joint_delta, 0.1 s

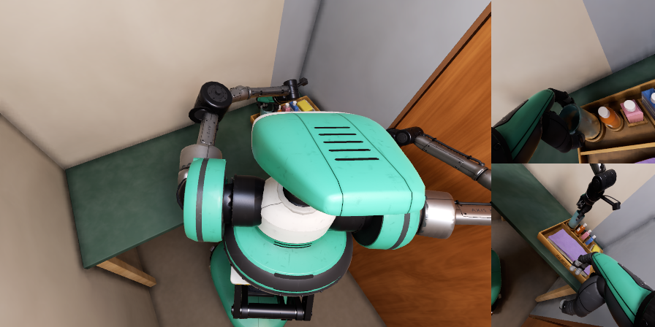R joints 45 111 -52 136 107 -36 -20, 347 -291 167, -1 0 -100, 74 67 -1, 60, tips 15 9 125, 24 85 126, 6 84 126, -10 40 66, -22 39 59. L joints 100 5 -112 69 68 -85 113, 591 21 118, 0 0 -100, -72 -70 0, 52, tips 15 -15 124, 24 -82 125, 6 -82 126, -10 -43 56, -22 -42 51. Torso joints 283. Base. Camera -205 132 940, 53 -2 -85, 3 -100 4

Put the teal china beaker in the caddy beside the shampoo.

R500500500500500500500501t500500500i500500500m500500500r500500500l501500500 L493488498478504496485485t501478496i499512499m500511498r500501500l500500500
